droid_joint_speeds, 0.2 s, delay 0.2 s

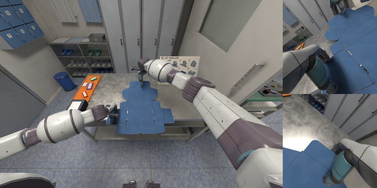R joints 78 13 -76 54 -123 71 -143, 844 1 892, -34 -3 -94, 93 9 -34, 80, tips 21 8 153, 30 109 154, 6 108 154. L joints 41 59 -64 121 16 -65 70, 537 232 822, 1 0 -100, -100 -2 -1, 91, tips 20 -1 153, 30 -113 154, 6 -112 154. Torso joints 553. Base. Head 0 48. Camera 126 -1 1532, 67 0 -74, 0 -100 0

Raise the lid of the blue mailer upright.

[0.06, 0.25, -0.01, 0.56, -0.04, 0.10, 0.16, 0.33, 0.000, 0.000, 0.000, 0.000, 0.000, 0.000, 0.000, 0.000, 0.000, 0.00, 0.00, 0.00, -0.01, 0.01, 0.01, 0.00, 0.23, 0.006, -0.005, 0.003, 0.000, 0.000, 0.000, 0.000, 0.000, 0.000, 0.000, 0.000, 0.000, 0.00, 0.00, 0.00]
